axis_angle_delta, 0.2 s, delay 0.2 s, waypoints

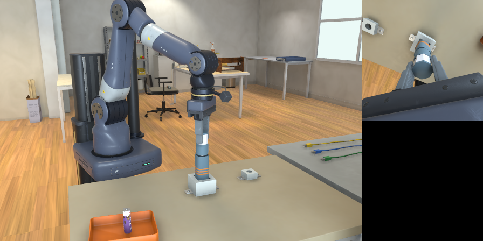R 475 131 176, 0 0 -100, 50 -86 0, 36. Camera 1214 -432 480, -81 53 -26, 55 83 -1

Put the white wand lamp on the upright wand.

position: 0.0 0.0 -0.1; rotation: -0.37 0.07 0.93 0.4; gripper: 4.7
